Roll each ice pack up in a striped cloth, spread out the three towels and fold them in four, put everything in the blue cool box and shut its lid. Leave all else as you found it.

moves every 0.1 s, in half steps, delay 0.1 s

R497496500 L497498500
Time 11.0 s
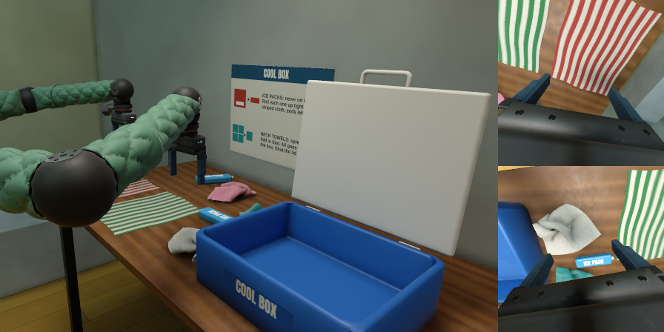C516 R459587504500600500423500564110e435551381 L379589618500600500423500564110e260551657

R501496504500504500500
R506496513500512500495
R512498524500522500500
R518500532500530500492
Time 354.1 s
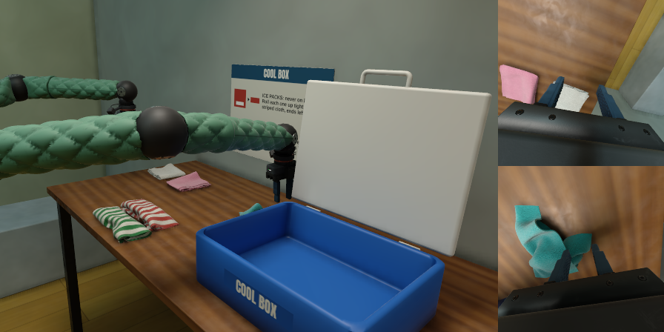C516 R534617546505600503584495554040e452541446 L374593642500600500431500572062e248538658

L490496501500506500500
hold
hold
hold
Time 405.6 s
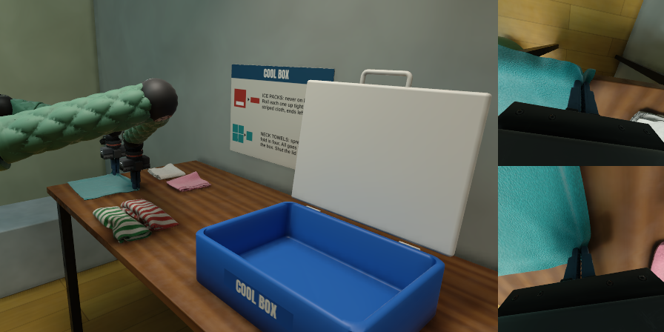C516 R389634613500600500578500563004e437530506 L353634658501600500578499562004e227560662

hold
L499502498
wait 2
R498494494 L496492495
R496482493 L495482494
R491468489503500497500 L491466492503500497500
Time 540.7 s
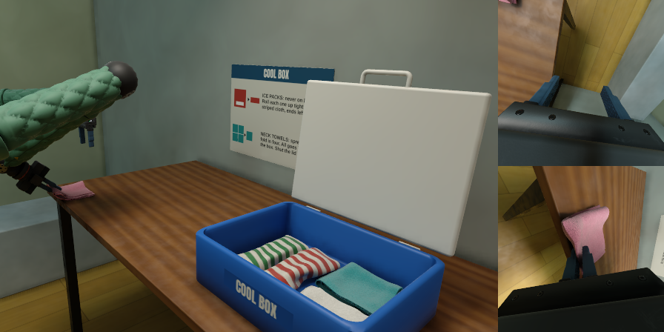C516 R325628582555567550550426545008e397520549 L320601662500600500428500570079e195556658

R510462502494500508500
R513462502494500508500
R514460501494500508500
R517458501491500511500
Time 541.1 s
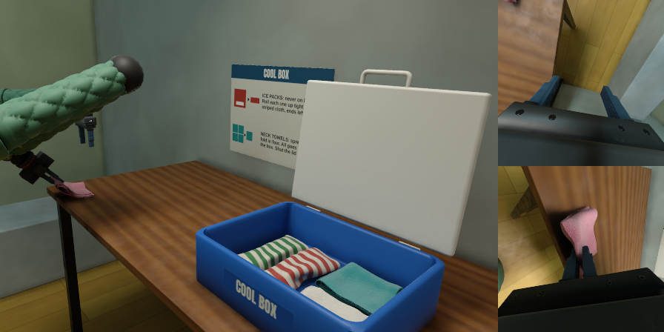C516 R328620583551573546554431549008e404515541 L320601662500600500428500570079e195556658

R520458501489500512500e544482444
R523458502488500513500e545484439
R526458499488500513500e547490435
R530456498486500515500e550498433
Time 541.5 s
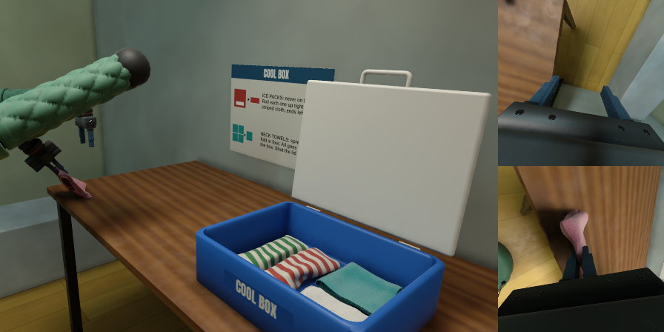C516 R332612584544580540559440554008e413510529 L320601662500600500428500570079e195556658

R534454497486500515500e550498430
R536454493489502515500
R538456486491504513500 L500498497
R544450480491506511500
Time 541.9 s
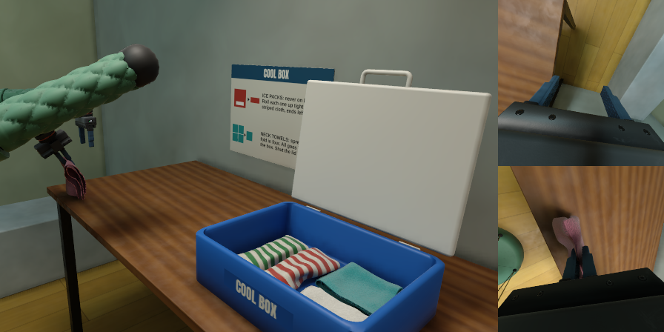C516 R339603583536588532566452558007e423508514 L321601662500600500428500570079e195556658

R554446474492508509500
R562444465492510509500e541496407
R570442455492510509500
R574444451494510508500
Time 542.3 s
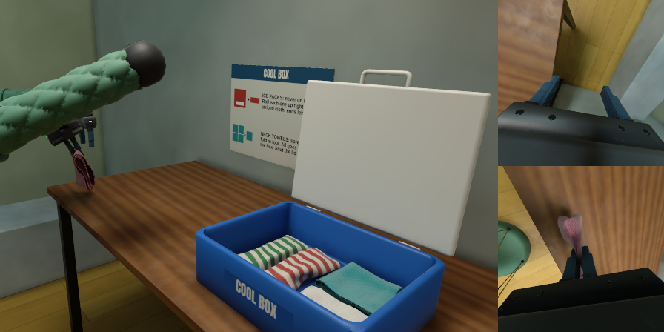C516 R351592577531592525572460557007e431507495 L321601662500600500428500570079e195556658

R579448448494510508500
R581452443492510509500e534518386
R579456442492510509500e528518389
R579462442494512508500e525526394
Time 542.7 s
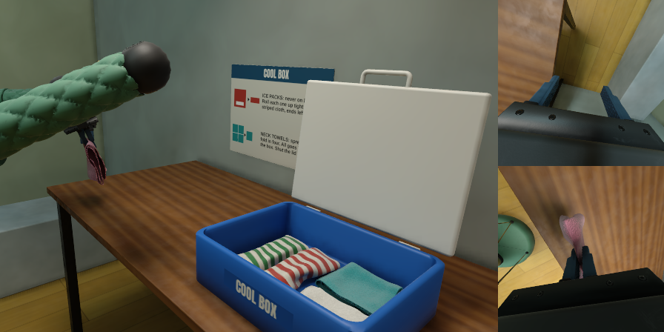C516 R368581566526595519578468553007e440508470 L321601662500600500428500570079e195556658

R578470440494514505500e521532402
R578476440495516504500e515530405
R580476439498520501500
R580478436498522501500
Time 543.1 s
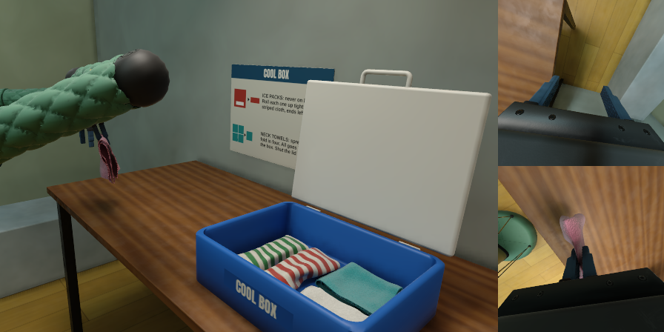C516 R385576554524596513584472546007e443513447 L321601662500600500428500570079e195556658

R581480435498522501500e505538408
R583480434500522500500e501538409
R587480433500522500500e498540409
R584482432500520500500e495542415
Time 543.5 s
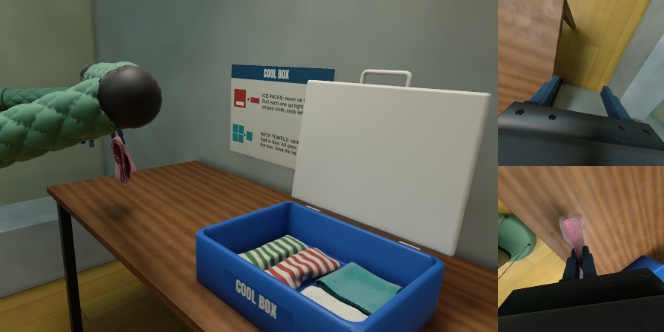C516 R402572541525596510591473532007e444521425 L321601662500600500428500570079e195556658

R586484431499520498500
R583484431499522498500
R586484431500522500500
R586486431500522500500e485542434
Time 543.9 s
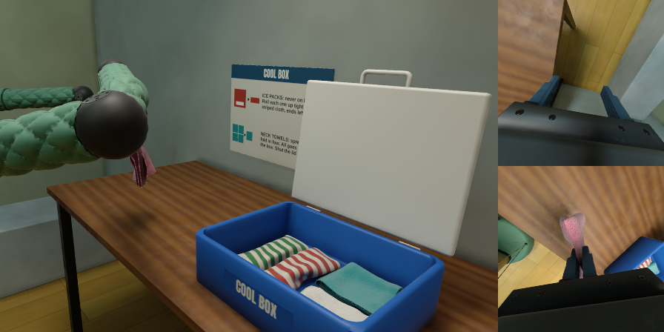C516 R421569526526596506595474519007e442531405 L321601662500600501428499570079e195556658

R586488428499522498500
R586488428499522498500
R586490428500522500500
R584492429500522500500
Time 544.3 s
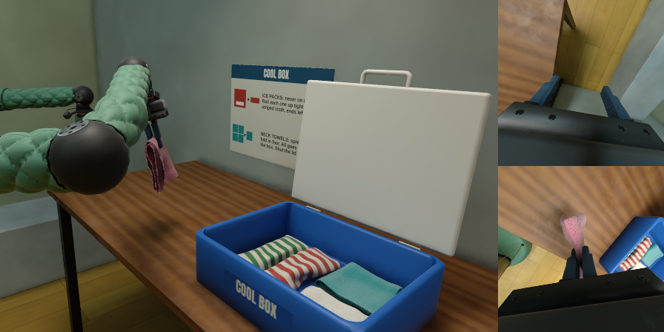C516 R439567511526597502597474504007e438542390 L321601662500600501428499570079e195556658

R583492428499522498500
R582494429499520498500
R580494431499520496500
R582494429498522494500
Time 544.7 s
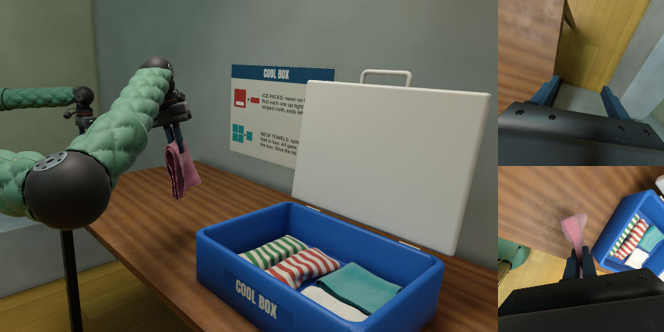C516 R457566496525597498596475490007e434552379 L321601662500600501428499570079e195556658

R584496429498522494500
R583496431498520494500
R583496428498522494500
R583496428498522494500
